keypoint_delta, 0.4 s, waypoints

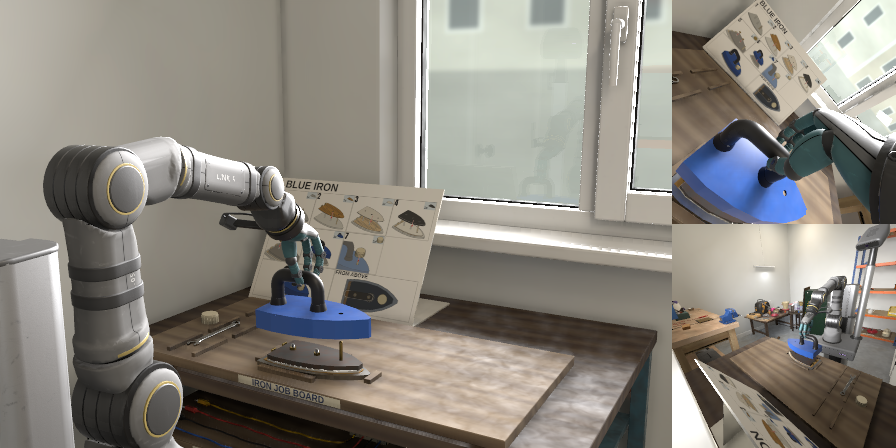R -55 323 1193, 9 98 15, 52 -17 83, 16, tips 13 24 104, 19 52 105, 3 53 105. Base. Camera 498, 0 19 98, 100 1 0

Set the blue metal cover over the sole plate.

R501507499506498511491504486t505537481i497476488m501486494
